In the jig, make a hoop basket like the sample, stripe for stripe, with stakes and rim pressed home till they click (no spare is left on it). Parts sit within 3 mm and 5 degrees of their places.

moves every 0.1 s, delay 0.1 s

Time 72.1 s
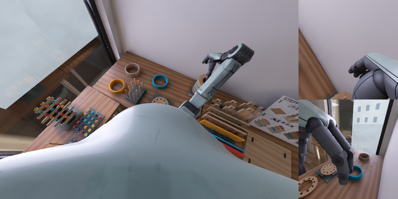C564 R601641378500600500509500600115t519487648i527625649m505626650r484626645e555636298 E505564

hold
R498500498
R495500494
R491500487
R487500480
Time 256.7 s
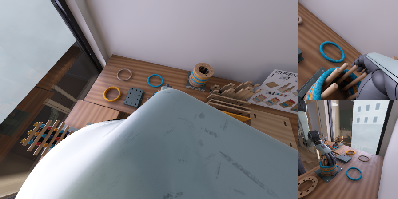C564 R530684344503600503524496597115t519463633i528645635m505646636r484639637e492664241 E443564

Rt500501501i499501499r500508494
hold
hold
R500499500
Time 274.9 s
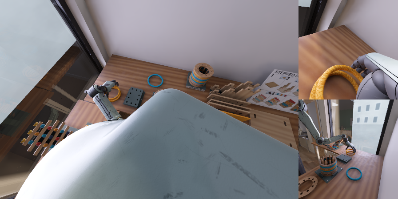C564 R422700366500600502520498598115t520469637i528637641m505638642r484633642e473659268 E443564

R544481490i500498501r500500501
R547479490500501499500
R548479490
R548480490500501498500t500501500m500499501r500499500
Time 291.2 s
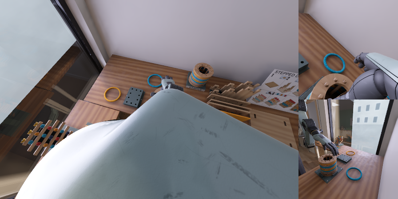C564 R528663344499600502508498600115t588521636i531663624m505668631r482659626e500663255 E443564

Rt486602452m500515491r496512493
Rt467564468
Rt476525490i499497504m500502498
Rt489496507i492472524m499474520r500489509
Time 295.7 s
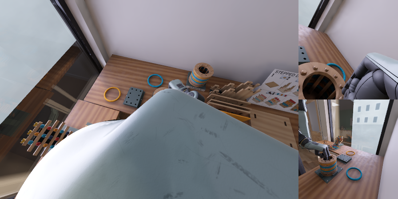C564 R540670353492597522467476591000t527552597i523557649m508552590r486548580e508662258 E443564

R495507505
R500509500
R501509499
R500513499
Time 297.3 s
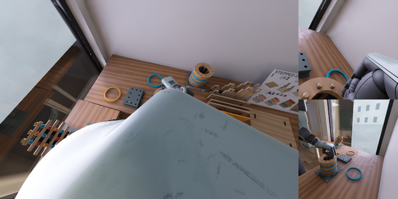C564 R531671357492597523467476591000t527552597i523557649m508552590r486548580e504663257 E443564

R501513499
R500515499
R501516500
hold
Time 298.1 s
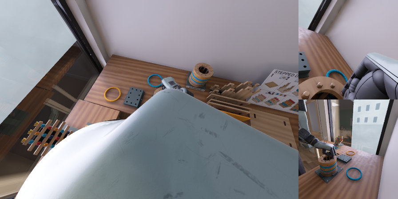C564 R531671357492597524467475591000t527552597i523558649m508552590r486548580e504663257 E443564

R485493496
R474495491
R479501491
R492506496
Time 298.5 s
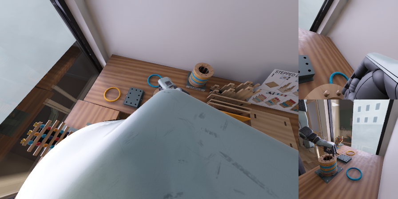C564 R523670354492597523467476591000t527552597i523557649m508552590r486548580e500663253 E443564

R500510500
R502511502
R501514501
R501517500
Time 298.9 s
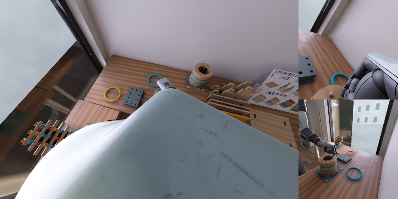C564 R522671355492597524467474591000t527552597i523556648m508552590r486548580e499664252 E443564

Ri500502501
R501517502i500502501
hold
hold
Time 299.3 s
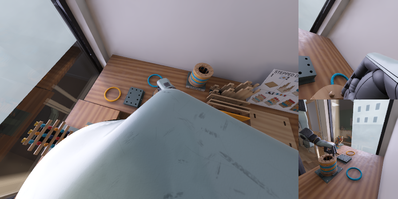C564 R523671355492596525467474591000t527552597i524557649m508552590r486548580e499664252 E443564

R501506501
R499496499i499503501
R491494489
R484495477i499501500
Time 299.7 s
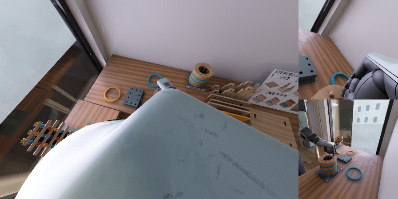C564 R521670351492597523467476591000t527553597i523559649m508552590r486548580e498664249 E443564

R488501481i500499500
R495507493
R500511501i500499500
R501512502
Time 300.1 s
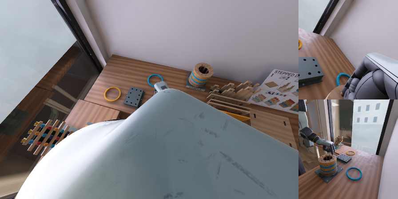C564 R518671347492597524467475591000t527553597i523557649m508552590r486548580e495664245 E443564

R501514500
R501515499
R501516500
hold
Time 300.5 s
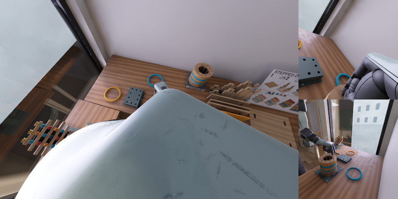C564 R518672348492597525467474591000t527553597i523558649m508552590r486548580e495664246 E443564

hold
hold
R500504500
R500494497
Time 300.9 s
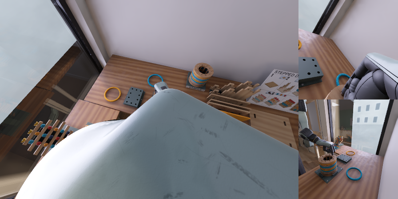C564 R518671347492597524467475591000t527553597i523558649m508552590r486548580e495664246 E443564

R501493485
R501495472
R500501478
R500507491
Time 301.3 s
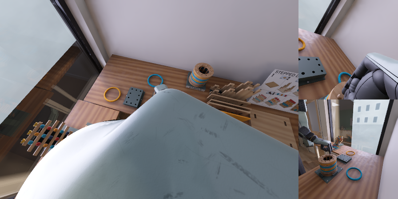C564 R518670339492597523467475591000t527553597i523558649m508552590r486548580e492664241 E443564

R500511500
R501511503
R501514501
R500517500
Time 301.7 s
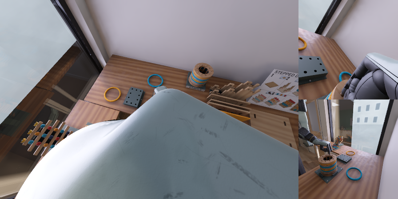C564 R518671339492597524467474591000t527552597i523556649m508552590r486548580e491664240 E443564

R500518501i500502501
hold
hold
hold
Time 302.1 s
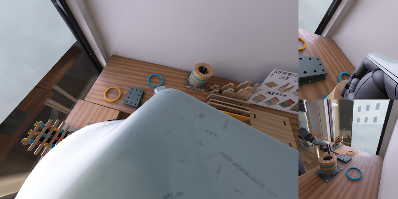C564 R518671339491596525467473591000t527553597i523557649m508552590r486548580e490664240 E443564

R500507501i499502501
R502497499
R510494490
R517495479
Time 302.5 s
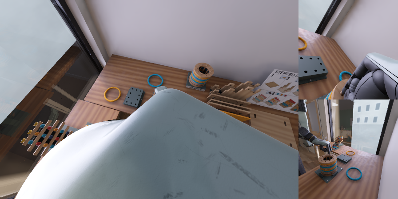C564 R520670335492597523467476591000t527553597i523558649m508552590r486548580e491664239 E443564

R513501482i500501500
R505507493i500501500
R500511500i500501500
R499511502
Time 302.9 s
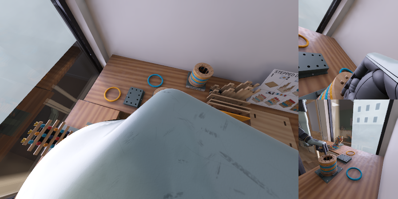C564 R523671332492597524467475591000t527552597i524556648m508552590r486548580e489664239 E443564

R500514500
R500517500i500501501
hold
Ri499503501
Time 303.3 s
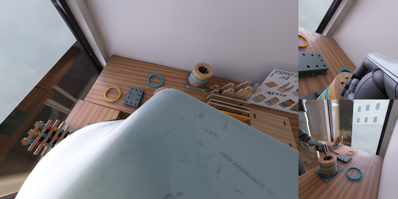C564 R524671333492596525467474591000t527552597i523557649m508552590r486548580e489664240 E443564

hold
Ri500501500
R500516502
R500507502
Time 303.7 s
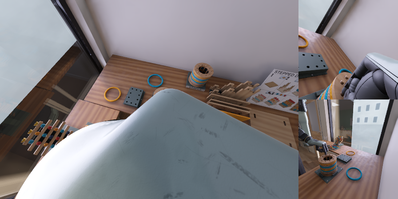C564 R524671333491596525467474591000t527553597i523558649m508552590r486548580e489664240 E443564

R502497501
R515495497i500499500
R527495492i500498500
R521501493
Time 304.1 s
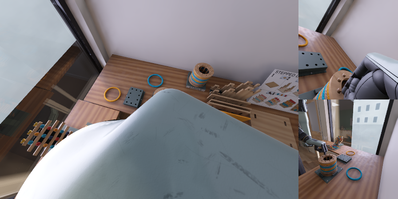C564 R530669330492597523467476591000t527553597i523558649m508552590r486548580e493664242 E443564

R508508498i500499500
R500511500i500501500
R498510500
R499514500
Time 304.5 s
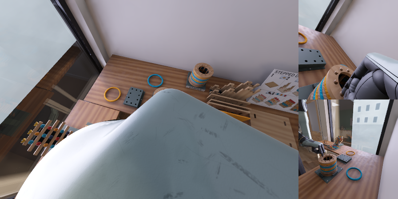C564 R532671330492597524467475591000t527553597i523557649m508552590r486548580e493664242 E443564

R499518500i500499500
Ri500500501
R499518501i500499500
Ri500501500
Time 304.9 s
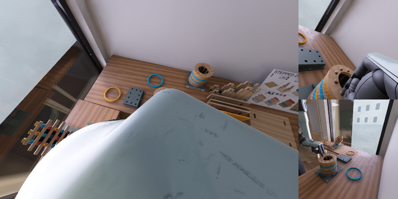C564 R532671330492596525467474591000t527553597i523557649m508552590r486548580e493664243 E443564

Ri500501500
R499516501
R499506501
R501496502
R514493507
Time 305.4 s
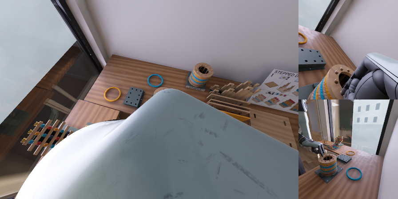C564 R532671329492597523467475591000t527552597i523557649m508552590r486548580e494664243 E443564

R526495510i499503501
R520502506i499502501
R507507502i500502501
R500509500i500501500
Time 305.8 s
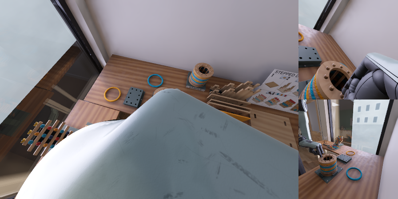C564 R539671332491597523467476591000t527552597i523558649m508552590r486548580e499664247 E443564

R499510500i500499500
R500512499
R500515499
hold
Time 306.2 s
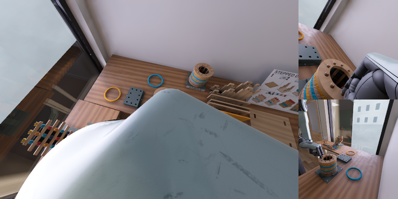C564 R540672333492597524467475591000t527553597i523558649m508552590r486548580e499664247 E443564

R499515500
hold
Ri500498499
R499513500
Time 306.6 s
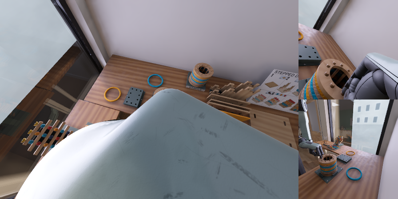C564 R540672333492597525467474591000t527553597i523558649m508552590r486548580e499664247 E443564

R499504500i500497499
R501494502i500498499
R509492514i501495498
R516495523i500499500
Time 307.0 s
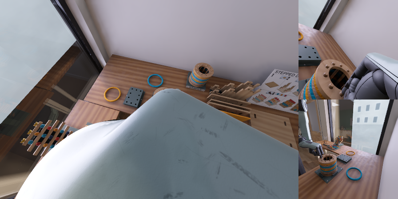C564 R541670335492597523467476591000t527553597i524556648m508552590r486548580e502664249 E443564

R511502517i500499500
R504507506i500501500
R500510500i500502501
R499511498i500501500
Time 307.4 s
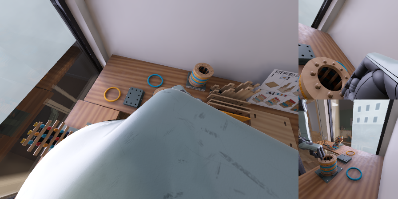C564 R544671340492597523467475591000t527553597i524556648m508552590r486548580e505663252 E443564

R499515499
R499518500i500499500
Ri500500501
R499518500
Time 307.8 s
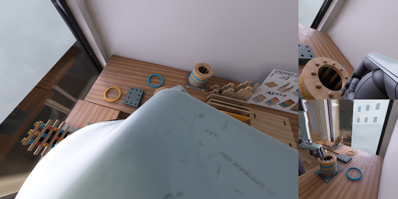C564 R545671340492597525467474591000t527553597i523556649m508552590r486548580e505663253 E443564

Ri500502500
R499518501
R499516501i499503501
R499509501i500502501
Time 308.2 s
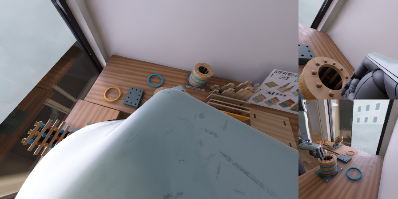C564 R545671340492597525467474591000t527552597i523556648m508552590r486548580e505663253 E443564

R499498502
R499480506i500502501
R499459509i500501500
R499451513i499500500
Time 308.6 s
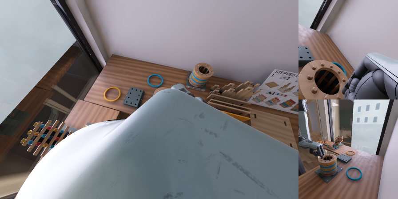C564 R544662341492597523467476591000t527552597i523558649m508552590r486548580e509662256 E443564

R499455516
R500467515i500501500
R500479511
R499490505
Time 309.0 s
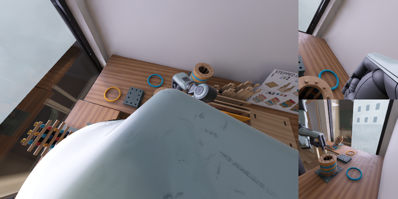C564 R544647347492597522467476591000t527553597i523557649m508552590r486548580e518658266 E443564

R499497500i500499500
Ri499500500
Ri500499500
hold
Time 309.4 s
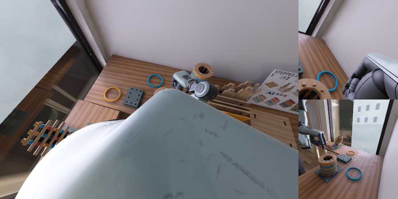C564 R544646348492597523467476591000t527552597i523557649m508552590r486548580e519658267 E443564

Ri500501500
R500500500t500501502i499504501
Rt499498521i498521505m499501512r500499505
Rt496479545i497543505m498516539r499503530
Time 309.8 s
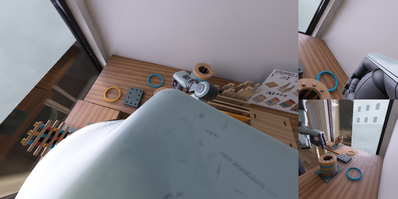C564 R544646348492597523467476591000t527553601i523561650m508552592r486548581e519658267 E443564

Rt493451549i502553502m497551556r498526557
Rt494439530i505545497m498567545r497566558
Rt496453509i504525497m499557521r499568535
Rt499479499i504515497m500525504
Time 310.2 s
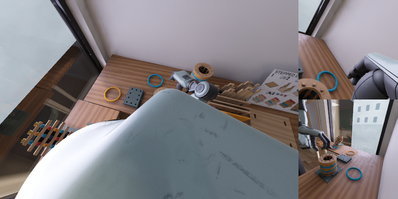C564 R544646348492597523467476591100t520495649i525614652m505615650r484602647e519658266 E443564

Rt500493499i502511497m500511500r500519499
Rt500497499r500511499
Rr499508499
Ri500503499r500505499
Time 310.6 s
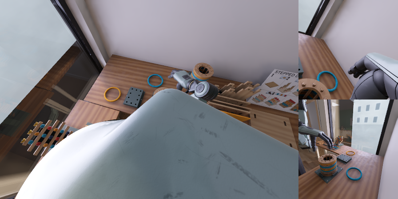C564 R544646348492597523467476591115t520487647i527623650m505625650r484624646e519658267 E443564

hold
hold
hold
hold
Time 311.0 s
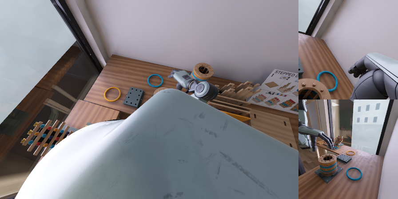C564 R544646348492597523467476591115t519487647i527624649m505626650r484626645e519658267 E443564

hold
hold
hold
hold
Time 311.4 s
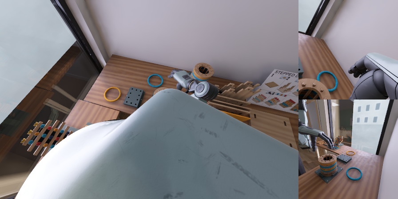C564 R544646348492597523467476591115t519487647i527624649m505626650r484626645e519658267 E443564

done
